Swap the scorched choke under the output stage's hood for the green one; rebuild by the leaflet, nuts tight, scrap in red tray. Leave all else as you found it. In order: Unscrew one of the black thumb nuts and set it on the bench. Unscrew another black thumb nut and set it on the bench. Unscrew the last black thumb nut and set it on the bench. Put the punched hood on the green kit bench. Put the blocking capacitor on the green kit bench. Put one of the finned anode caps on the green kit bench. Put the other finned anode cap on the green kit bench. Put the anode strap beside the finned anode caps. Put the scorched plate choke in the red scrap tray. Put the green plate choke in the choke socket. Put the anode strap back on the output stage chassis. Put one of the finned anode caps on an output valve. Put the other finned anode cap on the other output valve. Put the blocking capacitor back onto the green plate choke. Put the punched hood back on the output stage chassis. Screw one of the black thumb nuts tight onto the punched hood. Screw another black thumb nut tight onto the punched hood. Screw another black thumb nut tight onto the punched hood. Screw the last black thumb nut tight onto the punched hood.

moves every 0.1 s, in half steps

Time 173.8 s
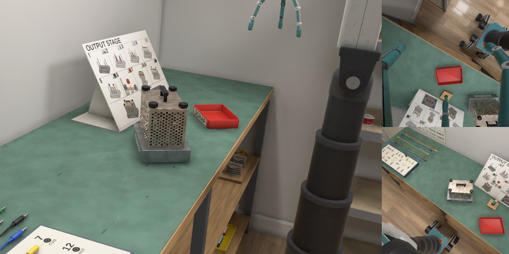C521 R579551652500600500467500406175t500404700i583548700m417548700e655432646

R500498497
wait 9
Rt500506500i495497500m505497500
R502496496500498500500t500512500i490494500m510494500
Rt500512500i490494500m510494500
Rt500511500i491495500m509495500
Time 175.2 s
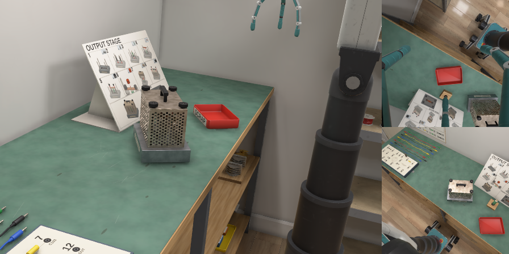C521 R579551652500600500468500405157t500415700i574542700m426542700e655432646

R500498497t500511500i490495500m510495500
Rt500511500i490495500m510495500
Rt500511500i491495500m509495500
Rt500511500i491494500m509494500
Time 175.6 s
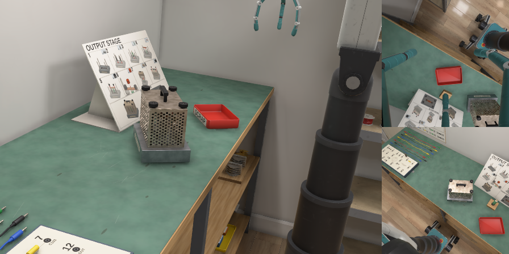C521 R579551652500600500468500405131t500429700i562536700m438536700e655432646

Rt500511500i491494500m509494500
Rt500511500i490494500m510494500
R501496494t500511500i490494500m510494500
R499496493t500511500i490494500m510494500
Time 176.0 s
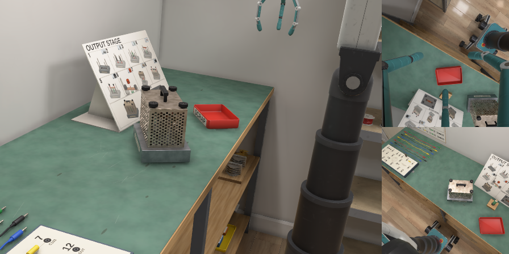C521 R579551652500600500468500405103t500443700i550529700m450529700e655432646

Rt500511500i490494500m510494500
R501496494t500512500i490494500m510494500
Rt500512500i490494500m510494500
Rt500512500i489494500m511494500
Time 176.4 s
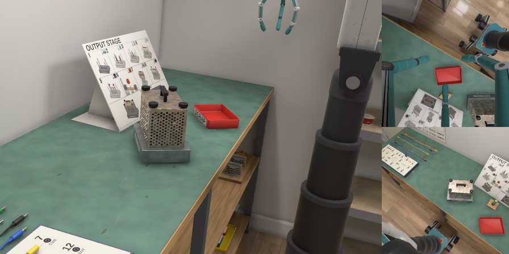C521 R579551652500600500468500405073t500458700i538522700m462522700e655432646

Rt500512500i489494500m511494500
R500498497t500513500i489494500m511494500
Rt500506500i490494500m510494500
Rt500506500i495497500m505497500
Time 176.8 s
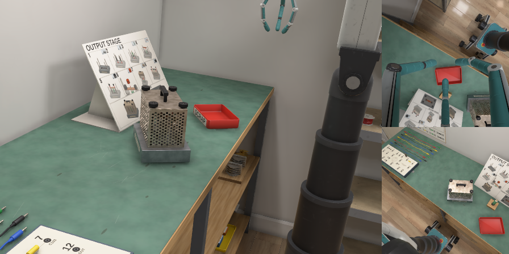C521 R579551652500600500468500405043t500473700i525514700m475514700e655432646

Rt500502499i498499499m502499499
Rt500513497i488493496m512493496 B500503500
Rt500501500i499499500m501499500 B502511500
B504523500
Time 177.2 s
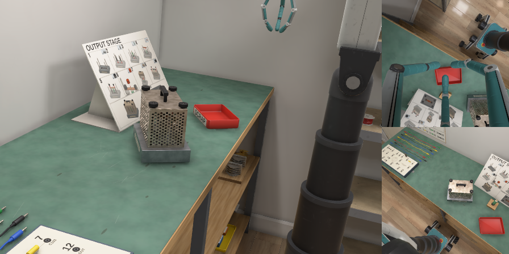C521 R579551651500600499468499405024t500482698i516509697m484509697e654432644

B507536500
B508547501
B510555501
B511561501
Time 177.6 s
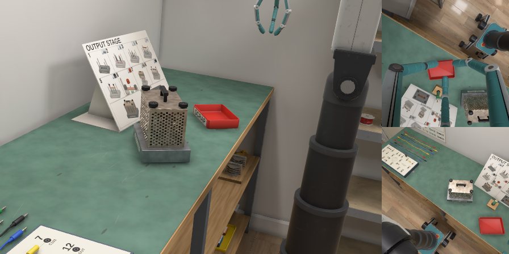C521 R569551635500600500468500405035t500476700i521512700m479512700e644431628

B512565500
B511565500
B511563501
B511559501
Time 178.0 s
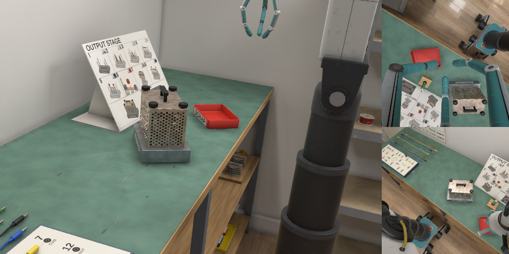C521 R555551609500600500468500405036t500476700i521512700m479512700e631431604

B510554500
B508545500
B506535501
B504523501
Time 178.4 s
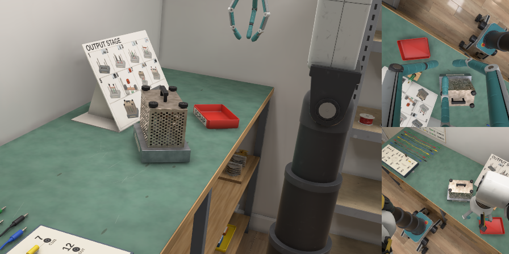C521 R545551591500600500468500405036t500476700i521512700m479512700e622432587

B502512500
hold
hold
hold
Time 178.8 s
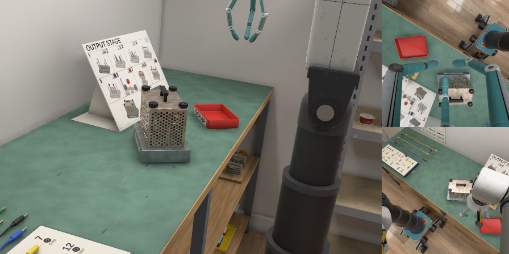C521 R544551590500600500468500405036t500476700i521512700m479512700e620432585

hold
hold
hold
hold
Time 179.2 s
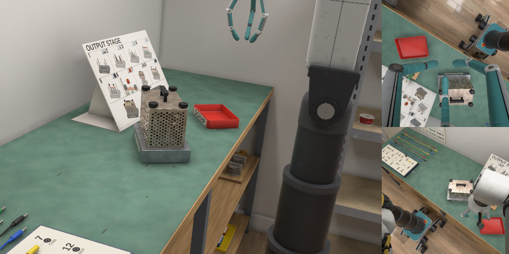C521 R544551590500600500468500405036t500476700i521512700m479512700e620432584

hold
hold
hold
R500498497
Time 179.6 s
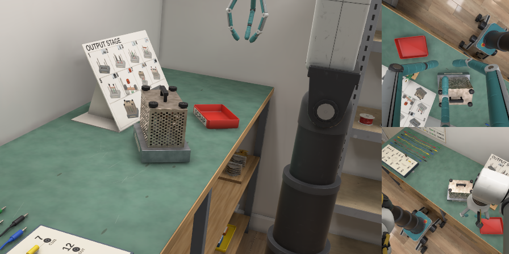C521 R544551590500600500468500405036t500476700i521512700m479512700e620432584

R499500496
R498504494498500501500e509518508
R497510493496502501500e514534517
R495518491494502502500e519550523
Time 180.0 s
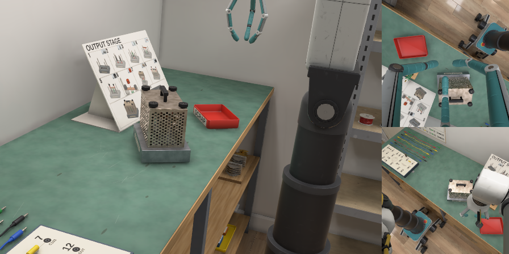C521 R543552589500600499468499405036t500476700i521512700m479512700e620434585

R491526489493502503500e519566531
R486532486490502503500e517580537
R478538479487502503500e512594544
R470542473487500503500e504604546
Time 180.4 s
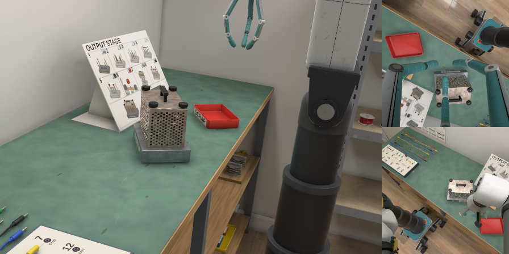C521 R541557587498600493467493406036t500476700i521512700m479512700e623446591

R461546467487498503500e495614548
R453548461487496503500e481622546
R442548454488494502500e465626546
R432548447490492500500e448626544
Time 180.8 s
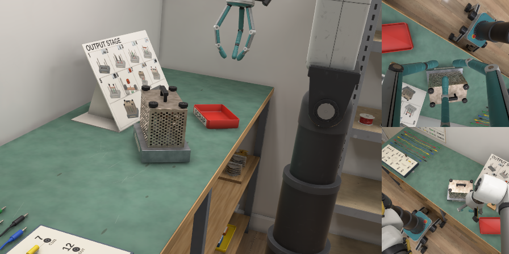C521 R534565581496599485469484406036t500476700i521512700m479512700e621466599

R422544442493488501500e430620541
R414538438494486499500
R410530436499482498500
R408520433502482499500e388590521
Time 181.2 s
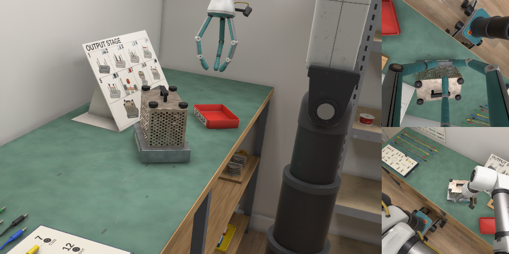C521 R520573572498598480476481405036t500476700i521512700m479512700e606487606

R408512433506480501500e385570513
R409502435510480500500e381548509
R413496439513480500500e380538501
R416490444516482500500e384526496
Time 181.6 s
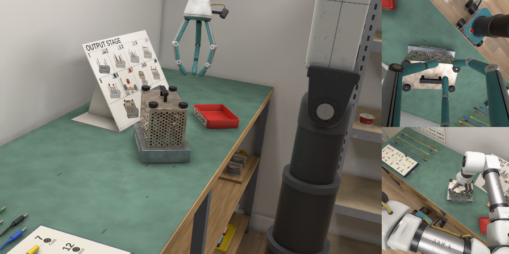C521 R504574562501599484487485402036t500476700i521512700m479512700e585498608

R423486449517482502500e393516491
R432482454517484502500e403508488
R442480460515486503500e417500487
R452482466515490503500e430496487
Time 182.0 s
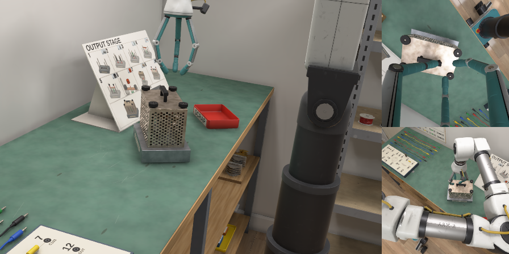C521 R492572555501600494497494400036t500476700i521512700m479512700e566501606

R463484473513492503500e447494489
R474486480510494502500
R486490488
hold
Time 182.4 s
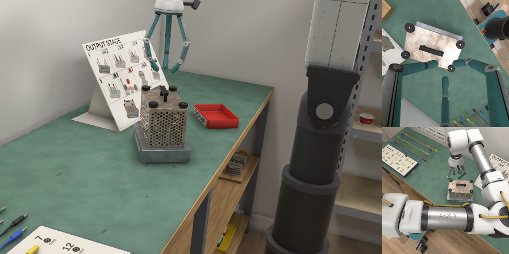C521 R486570552500600500501500400036t500476700i521512700m479512700e557500604

hold
R518514493500514500500t500499500i500501500m500501500
R535532490500532500500
R560556485500552500500
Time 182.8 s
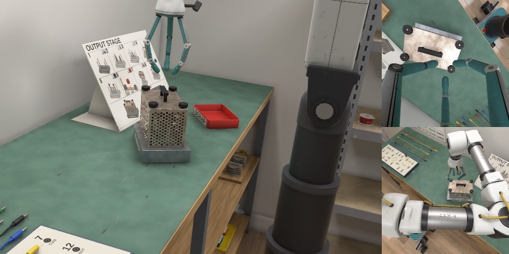C521 R488572551500600500494500400036t500475700i521512700m479512700e559501604

R573566485501564502500
R571564486500560500500
R557550488500550500500
R535530490500530500500
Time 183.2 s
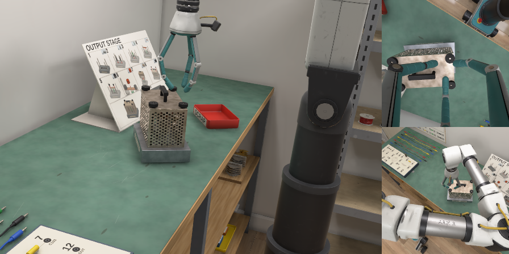C521 R499583550500600500461500408037t500475700i521513700m479513700e567504606

hold
hold
hold
hold
R501516492
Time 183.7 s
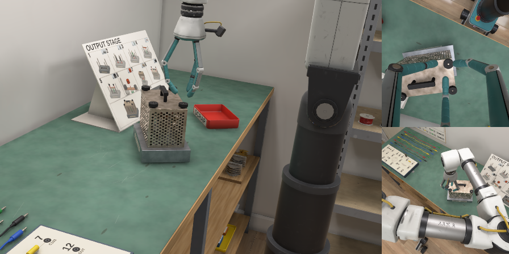C521 R501585549500600500455500410037t500475700i521513700m479513700e568504606

R501534489
R503546487
R502542490
R502528493
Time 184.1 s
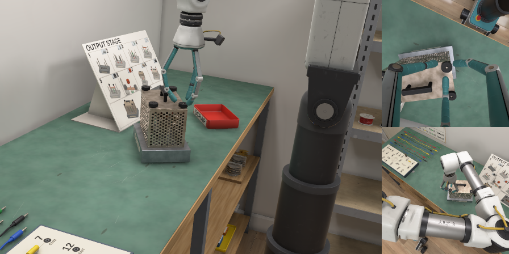C521 R501591548500600500456500410037t500475700i521513700m479513700e567507605

hold
hold
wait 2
R500500497
R500502497
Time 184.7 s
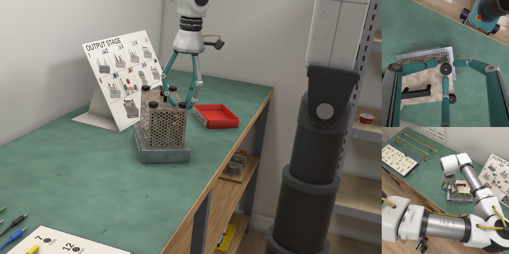C521 R501593547500600500456500410037t500475700i521513700m479513700e567508605

R500506497
R500508497
R500510497
R503496497
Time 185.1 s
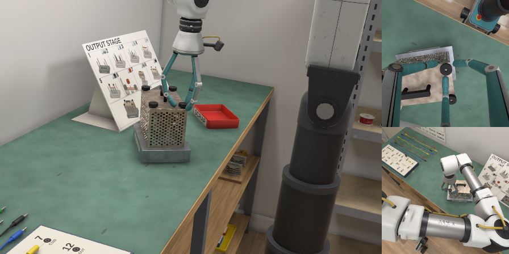C521 R501594547499600500456500410036t500475700i521513700m480512699e567508604

R503496497m498501501
hold
hold
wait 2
R502496496500502500500t500501500i499499500m500499500
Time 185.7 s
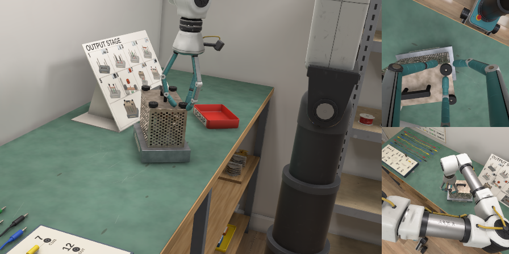C521 R501594547500600500456500410037t500475700i521513700m479513699e567508605

Rt500507498i492495498m507495498
Rt500514496i482489494m517490495
Rt500522493i473484489m527485490
Rt500521493i473484488m527485489
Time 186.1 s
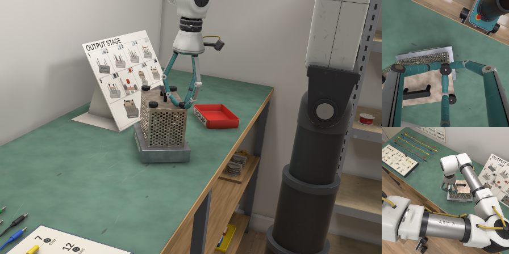C521 R501594547500600500455500411020t500484697i514508698m485508698e567508605

Rt500515495i478487491m522488491
Ri477488490m521489491
hold
Rt500511497i482490493m517492494
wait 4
R503496497
hold
hold
R503498497500454500500t500512496i480489492m520491492
R503498497500410500500t500510497i481490493m518492493
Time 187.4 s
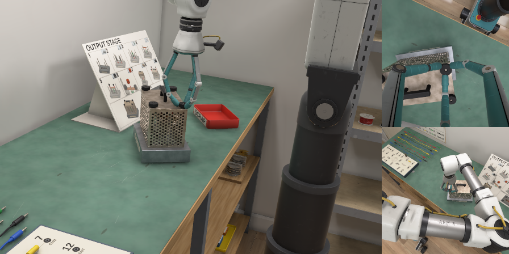C521 R501594547500600500459500409019t500485697i514509698m485507698e567508605

R503496497500374500500t500513495i479488491m522491491
R503496497500364500500t500515494i477485489m526490489
R503496497500360500500t500518494i475483488m529489488e504484505
R503496497500360500500t500517494
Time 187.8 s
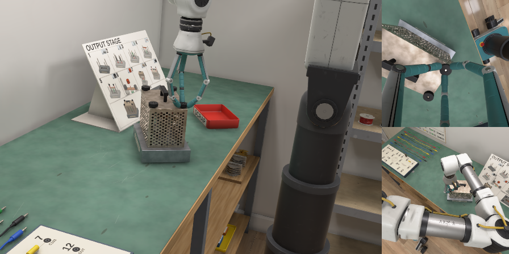C521 R501594547500600500533500405019t500485697i513509698m485507698e567507605

R505496496502360499500m530490488
R505496496502362499500
R505496496500360500500
R505496496500360500500e504484505
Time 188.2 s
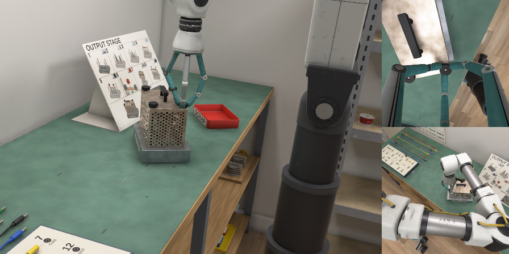C521 R501594547500600500591500458018t500485697i513509698m485506698e566505605

R506496498500360500500
R504496499500360500500m530492488
R504498499500360500500
R504496499500360500500
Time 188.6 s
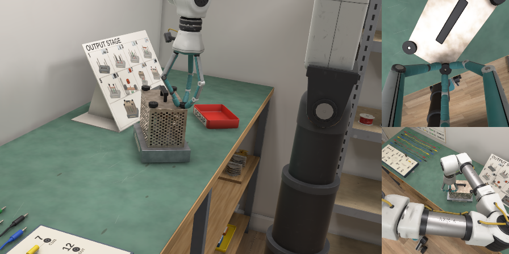C521 R501594547500600500593500537018t500484697i514508698m486507698e566503605

R504496499500362500500e504484505
R503496500501362502500
R503496500501360502500
R503496500500360500500
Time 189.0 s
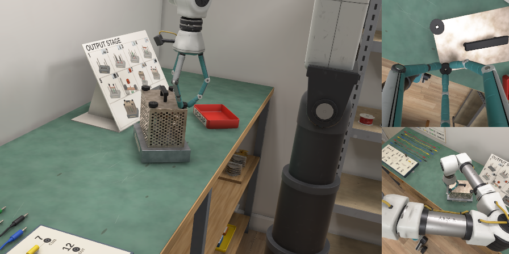C521 R501594547500600500537500593018t500484697i515507698m487507698e565501606

R503498500502360499500
R503498500502360499500i472486487m527491488e500486503
R502496499500360500500
R500496500500360500500i470487487m525490489
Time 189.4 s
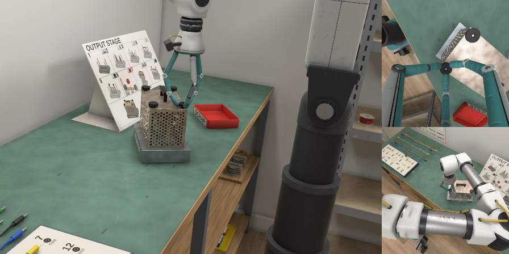C521 R501594547500600500458500591018t500485697i516507698m488508697e564500606

R500496500500362500500
R502496499500362500500
R502496499500362500500e501486502
R500498497500368500500t500513496i477489491m520492492
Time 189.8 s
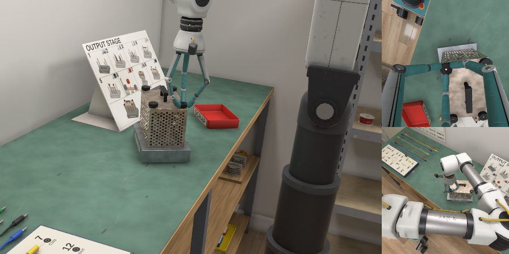C521 R501594547500600500405500532018t500485697i515508698m487508698e564498606

R500496497500404500500t500504499i492496498m507497498
R500498497500446500500t500499500i501500500m499500500
Rt500498500
Rt500498500i502500500m500501500
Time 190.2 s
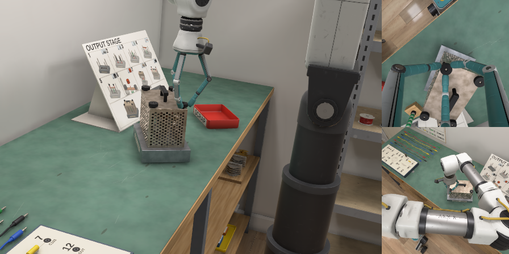C521 R501594547500600500400500490022t500483697i517509699m485509698e563497606

R502498496t500498500i502500500m499502500
Rt500496500i504501500m497503500
Rt500497500
Rt500498500i502502500m497502500
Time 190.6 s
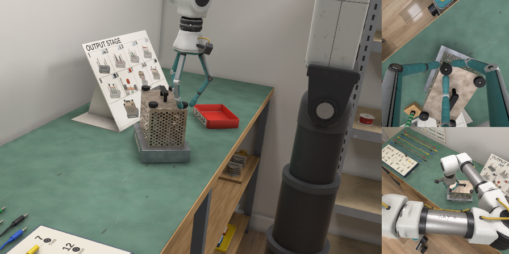C521 R501594547500600500400500490030t500479697i521510699m483511698e563497606

R500498497500524500500t500497501i501502500m497501501
R500498497500568500500t500496502i501502501m496501501
R502498496500608500500t500496502
R503496497500630500500i501501501
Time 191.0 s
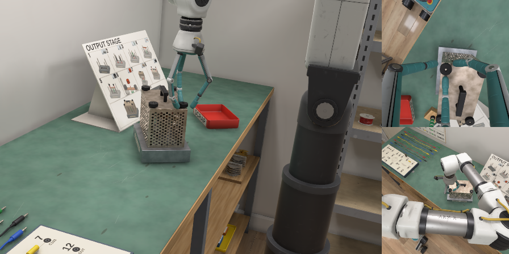C521 R501594547500600499405500530037t500475699i522512700m479512699e564498606

R503496497502636499500t500499500e510504502
R502496499502638499500
R502498496502638499500m499501501
R502498496501638502500
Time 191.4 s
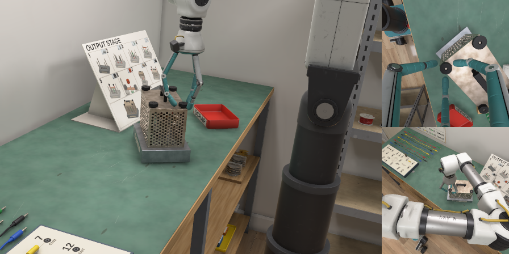C521 R501594547501600500455500589038t500475699i522513700m478513699e564500606

R502498496501638502500
R502498496501640502500e508504501
R502498496500640500500
R500498497500638500500
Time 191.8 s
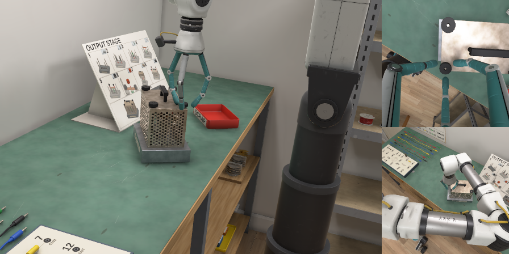C521 R501594547500600500534500594039t500475699i522513700m477513700e565501606

R500498497500638500500
R503498497500638500500
R502498496500640500500
R502498496500640500500e507504499
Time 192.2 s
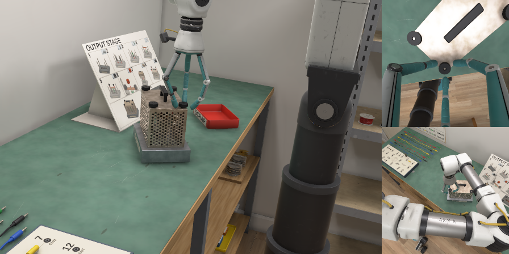C521 R502594547500600499591500541039t500475699i522513700m477513700e566503605

R502498496500640500500
R500496497503638500500
R502496496502638499500
R502496496500638500500
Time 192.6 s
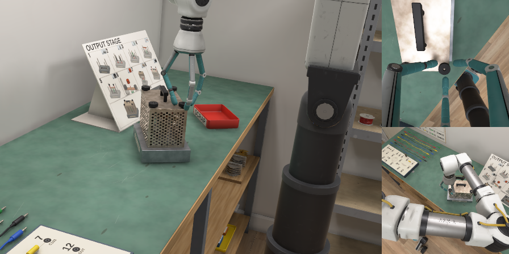C521 R502593547500600500592500462039t500475699i522513700m477513700e566504605

R502498496500638500500
R500498497500638500500e511506501
R502498496500640500500i498499499m502499499
R500498497500640500500t500506499i492495498m509495498
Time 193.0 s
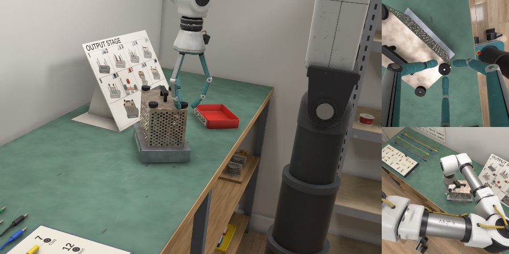C521 R501593547500600500536500407037t500475699i521512699m478513699e567506605

R503498497502640499500t500502500i498499500m502498500
R503498497502638499500t500504499i495497499m505497499
R502498496500614500500t500508498i490494497m510494497e510506500
R500498497500574500500t500516495i480488492m520488492
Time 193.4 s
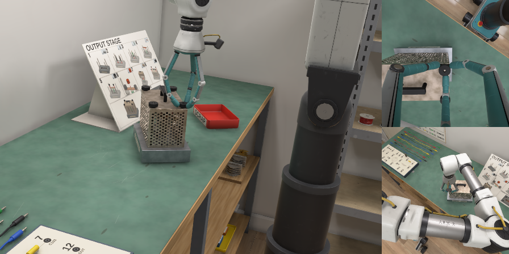C521 R502593547500600500464500407021t500482698i513507698m485510699e567508605

Rt500518494i478488491m523486490
Rt500512496i483492493m518487492
Rt500513496i480491492m520485491
hold
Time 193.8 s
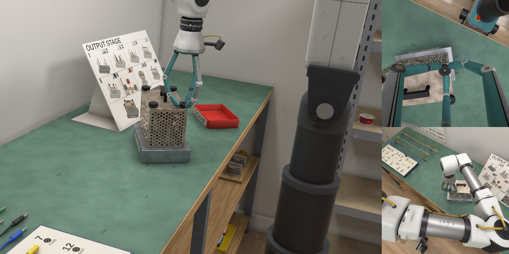C521 R502594547500600500455500410019t500484697i513506697m486511698e567508604

Rt500514496i479491492m521484491
hold
R503496497501494502500
R502496496501456502500
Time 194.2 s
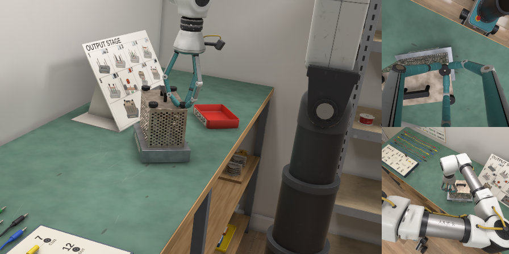C521 R502594547500600500457500410019t500485697i512506697m486511698e568508605

R500496497500412500500i479492491m521483490
R500496497500378500500e501484504
R500498497500366500500i481491492m524486490
R500496497500362500500
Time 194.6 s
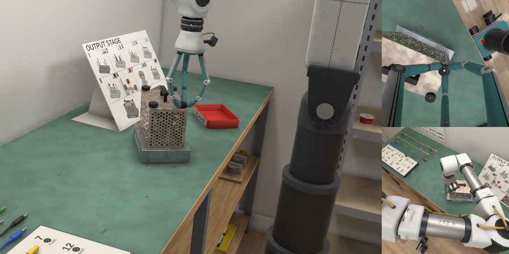C521 R502594547500600500523500403018t500484697i511507697m484508698e567507605

R499496496500362500500
R501496494500360500500
R501496494500360500500t500514495m524488490e504486505
R502496493500360500500
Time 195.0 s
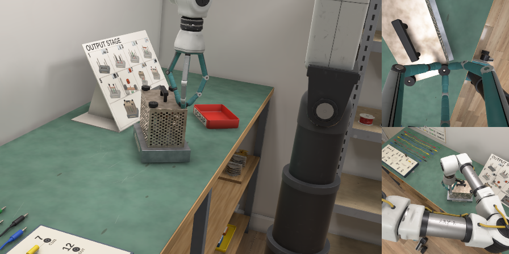C521 R502593548500600500586500450019t500484698i511506697m484509698e567505605

R501496492500362500500
R502496490500362500500
R502496490500360500500e504486505
R505496491500360500500e503484503
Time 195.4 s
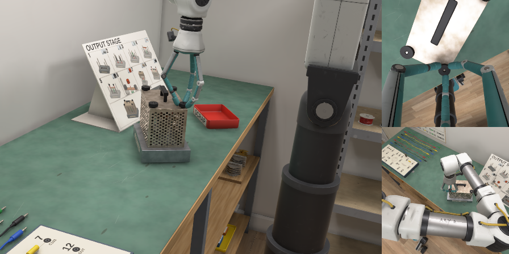C521 R501593548499600500596500527019t500484698i512506697m485509698e566504605

R505496491499360498500e503486503
R505498491499360498500e503486503
R508498491499360498500
R509496492500360500500
